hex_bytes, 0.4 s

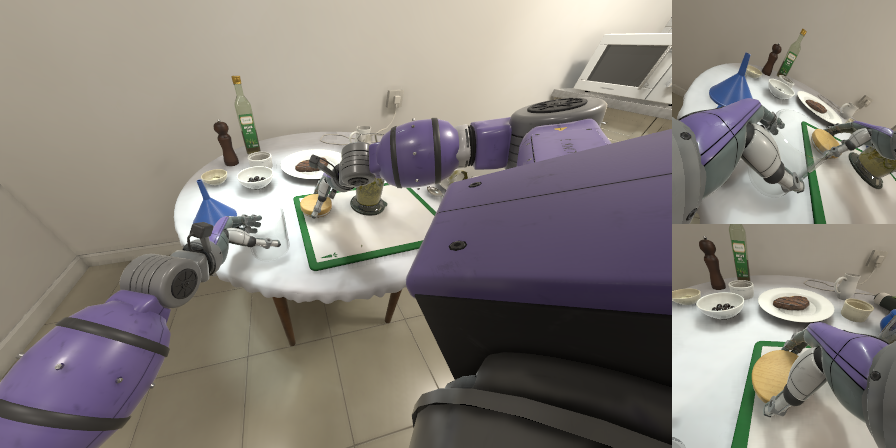R -54 361 532, -46 89 2, 4 0 100, 83, tips 15 -2 125, 24 96 125, 6 96 125, -10 42 56. L -163 338 384, 70 47 54, 61 0 -79, 85, tips 15 2 125, 21 -100 126, 4 -96 126, -13 -95 121. Camera 1157, 0 64 77, 100 0 0

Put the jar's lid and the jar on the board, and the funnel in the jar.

7E480383580080080020C7F86807F480B8F47F57FF8B48098008008008008008008008008004408097F47FA8008008008008008007FE820803
